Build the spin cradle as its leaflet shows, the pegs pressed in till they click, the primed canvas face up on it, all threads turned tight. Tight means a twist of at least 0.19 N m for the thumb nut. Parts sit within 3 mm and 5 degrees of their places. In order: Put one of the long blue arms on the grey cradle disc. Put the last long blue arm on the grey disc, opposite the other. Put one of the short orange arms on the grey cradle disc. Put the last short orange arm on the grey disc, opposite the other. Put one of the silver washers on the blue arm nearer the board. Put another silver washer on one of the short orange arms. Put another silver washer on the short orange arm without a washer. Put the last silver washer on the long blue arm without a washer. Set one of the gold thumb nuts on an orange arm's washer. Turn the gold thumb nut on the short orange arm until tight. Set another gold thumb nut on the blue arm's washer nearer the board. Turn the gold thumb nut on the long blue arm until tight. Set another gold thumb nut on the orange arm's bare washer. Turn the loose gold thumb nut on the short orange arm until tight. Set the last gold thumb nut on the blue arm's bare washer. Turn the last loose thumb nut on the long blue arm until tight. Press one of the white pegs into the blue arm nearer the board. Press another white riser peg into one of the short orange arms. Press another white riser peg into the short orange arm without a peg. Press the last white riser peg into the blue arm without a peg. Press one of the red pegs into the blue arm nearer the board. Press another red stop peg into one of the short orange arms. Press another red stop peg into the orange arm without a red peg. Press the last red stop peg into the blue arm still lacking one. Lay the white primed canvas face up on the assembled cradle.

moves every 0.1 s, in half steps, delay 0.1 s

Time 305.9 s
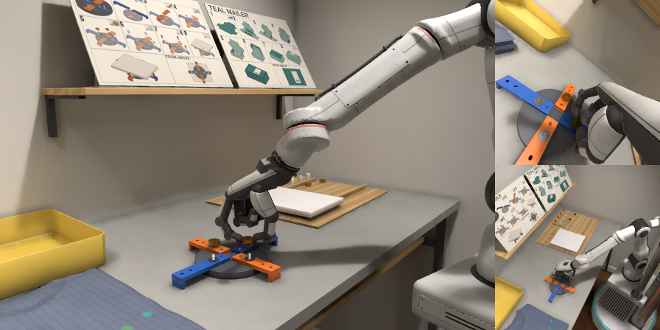C510 R501581463500600500425500566001t511550655i538582656m509563598r486559588l469558579e619464446

Rt508502498i494496497
Rt509503498i494496497
Rt509503498i494496497
Rt508504498i495495497
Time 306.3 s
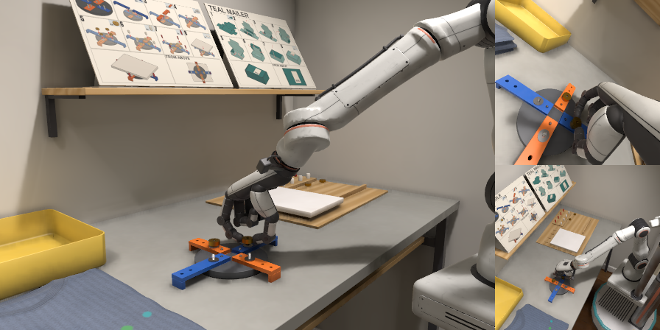C510 R501581463500600500425500566006t517547655i531584656m509563598r486559588l469558579e619464446

Rt507505498
Rt504499500i498500500
Rt502497500i499503500m500500501
Rt502495500i500505500
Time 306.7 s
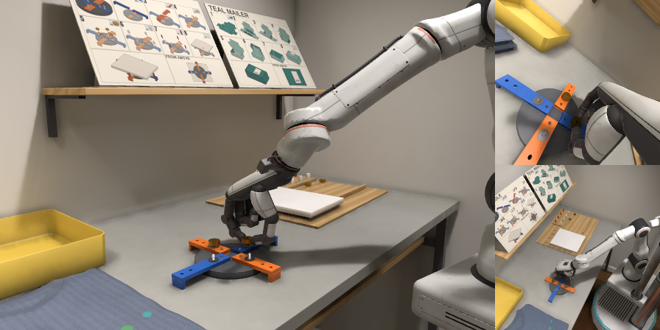C510 R501581463500600500425500566008t522545655i526585656m509563598r486559588l469558579e619464446

Rt498497500i502503500
Rt492500500i507500500
Rt488504500i512496500
Rt488506499i512494499
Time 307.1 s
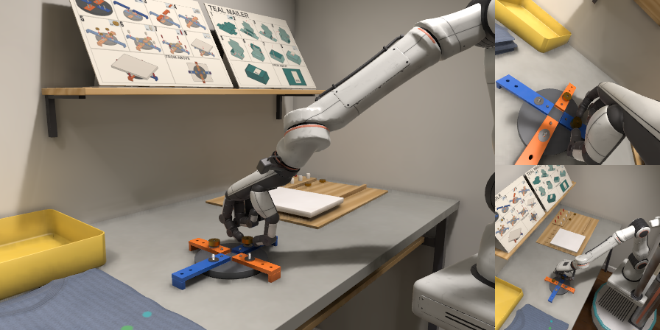C510 R501581463500600500425500566014t520541655i529589656m509563599r486559588l469558579e619464446

Rt493506499i507494499
Rt499506499i500494499
Rt504507499i496493498
Rt505507499i495493498
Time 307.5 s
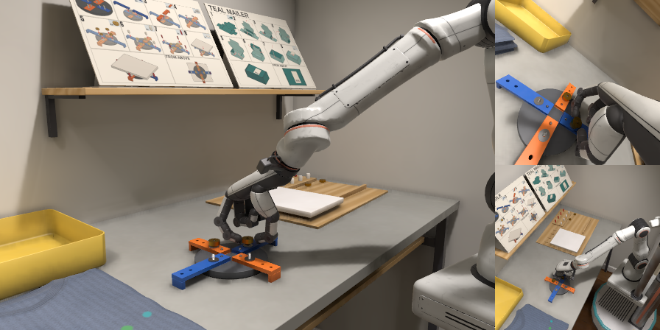C510 R501581463500600500425500566002t510549654i540582656m509563599r486559588l469558579e618464446

Rt505504500
Rt506503499i496495498
Rt507503499i495496498
Rt508502498i494496497
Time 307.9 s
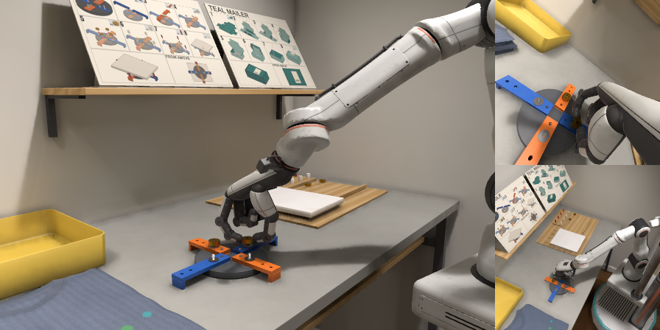C510 R501581463500600500425500566002t512550655i537582656m509563599r486559588l469558579e619464446

Rt509502498i494496497
Rt509503498i494496497
Rt509504498i495495497
Ri496495497
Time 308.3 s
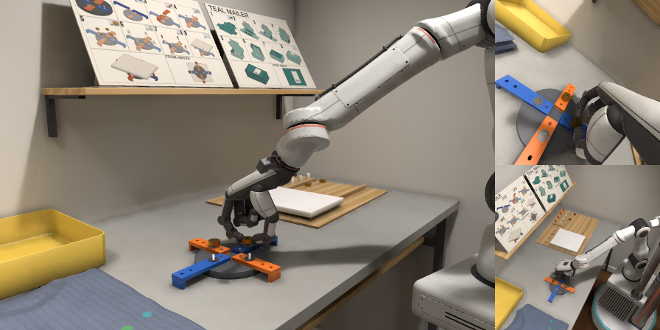C510 R501581463500600500425500566007t519546655i529585656m509563599r486559588l469558579e619464446

Rt506505498
Rt503498500i499502500
Rt502495500i500505500
Rt500496500i501504500
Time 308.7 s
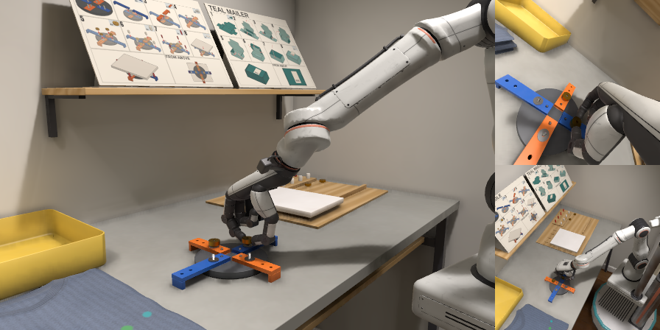C510 R501581463500600500425500566010t523544655i526586656m509563599r486559588l469558579e619464446

Rt494498500i505501500
Rt489502500i510498500
Rt486505500i512495500
Rt491506499i509494499
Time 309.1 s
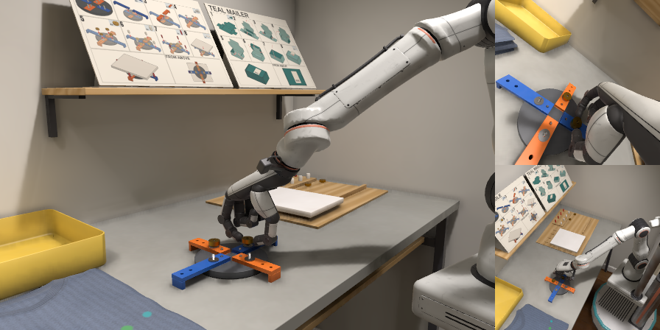C510 R501581463500600500425500566012t515542655i534588656m509563599r486559588l469558579e619464446

Rt497507499i503494499
Rt503507499i498493498
Rt505508499i495492498
Rt505505499i495494498
